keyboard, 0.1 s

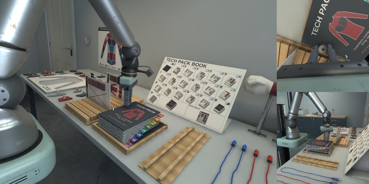R -25 264 623, 0 100 0, -25 0 -97, 25. Camera 349, 3 33 95, 100 -8 0

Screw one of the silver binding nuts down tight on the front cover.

> e13 x25
